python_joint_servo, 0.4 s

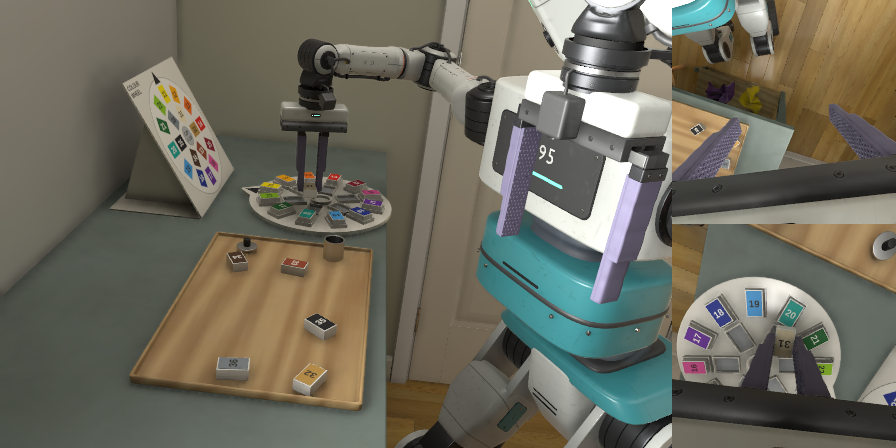R joints 81 106 -73 119 -83 96 -61, 278 -492 79, 0 1 -100, 96 -26 0, 26. L joints 142 52 -100 113 -48 105 -116, 319 222 285, 0 0 -100, 0 100 0, 128. Torso joints 265. Base. Camera 760 633 551, -40 -82 -41, -91 40 8
right.servo_j([1.407, 1.853, -1.277, 2.074, -1.455, 1.667, -1.072])
right.gripper.move(0.026)
left.servo_j([2.474, 0.906, -1.751, 1.970, -0.842, 1.841, -2.024])
left.gripper.move(0.128)
torso.move(0.265)
base.move(0.000, 0.000, 0.000)

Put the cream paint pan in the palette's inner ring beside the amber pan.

right.servo_j([1.471, 1.938, -1.380, 1.848, -1.510, 1.657, -1.897])
right.gripper.move(0.022)
left.servo_j([2.470, 0.910, -1.754, 1.981, -0.848, 1.833, -2.022])
torso.move(0.269)
